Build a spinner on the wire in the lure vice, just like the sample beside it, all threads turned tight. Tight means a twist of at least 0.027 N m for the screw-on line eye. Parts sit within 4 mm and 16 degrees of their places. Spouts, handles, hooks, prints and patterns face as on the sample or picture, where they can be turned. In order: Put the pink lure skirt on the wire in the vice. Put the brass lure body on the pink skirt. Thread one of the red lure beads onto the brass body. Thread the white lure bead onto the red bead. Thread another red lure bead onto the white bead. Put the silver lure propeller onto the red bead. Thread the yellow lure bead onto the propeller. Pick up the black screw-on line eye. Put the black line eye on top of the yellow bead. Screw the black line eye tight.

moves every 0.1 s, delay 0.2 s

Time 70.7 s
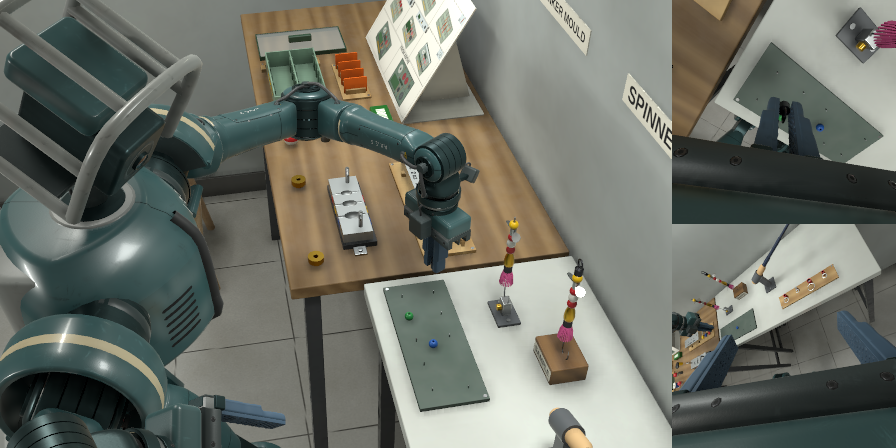C540 R479670358569565532505539408110e409699318 L532741508500600500558500418012e480698561

L511481498500482500500e509490493
L511481497500481500500e509484494
L511481497500481500500e508481495
L511481497500481500500e508480494
L511481497500481500500e507481494
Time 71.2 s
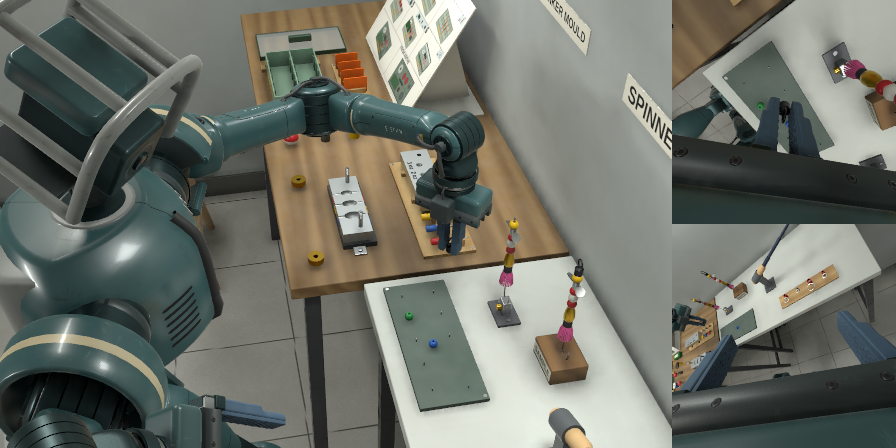C540 R479670358569565532505539408110e409699318 L537731507500600500582500443012e485693558

L511481497499482500500e507484493
L511481497499482500500e507485492
L511481498500481500500e505484492
L510482498500481500500e507485491
L509485498500482500500e504486493
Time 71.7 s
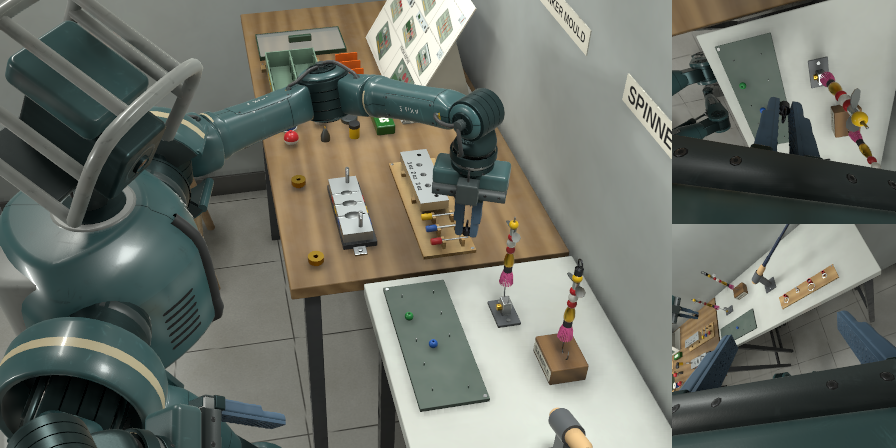C540 R479669358569565532505539408110e410699318 L543721505500600500597500474012e489684554

L509487498500482500500e505484492
L509489499500482500500e505488492
L510489498500484499500
L519491497500490499500
L528489496
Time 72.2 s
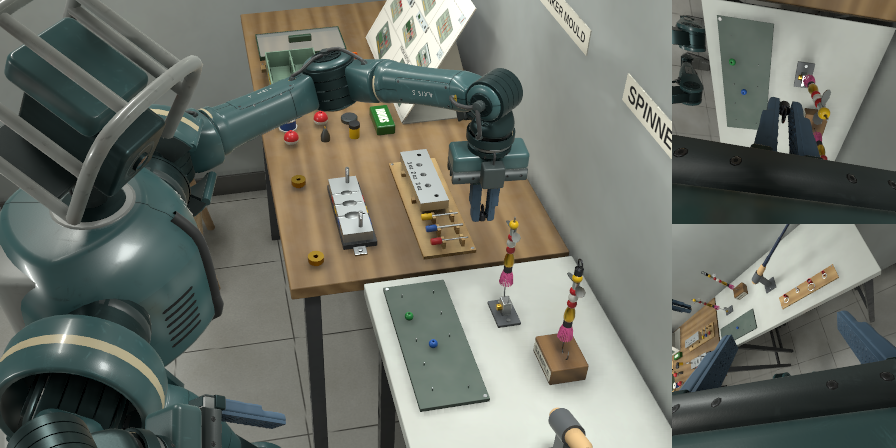C540 R479669358569565532505539408110e409699318 L548712504500600500600500508012e491676550

L528492496
L521497497
L511500499
hold
hold
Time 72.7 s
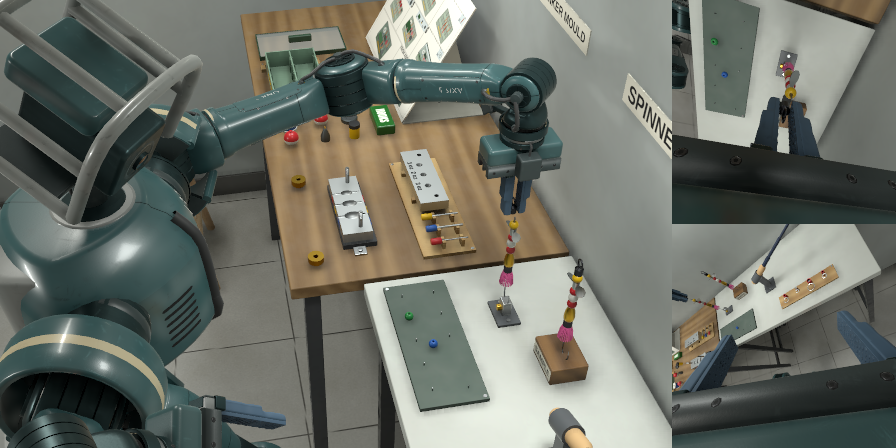C540 R479670358569565532505539408110e409699318 L560709502500600500599500517012e497672539

L500500500
L500500500500500501500
L500502501
L500503503
L500504504
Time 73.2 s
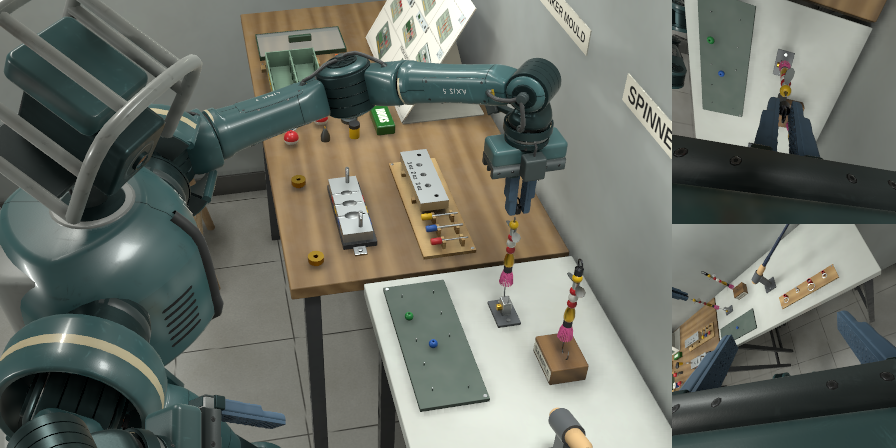C540 R479670358569565532505539408110e409699318 L561709502500600500599500517012e497672538

L500505503
L500505502
L500505501
L500505500
L500506500
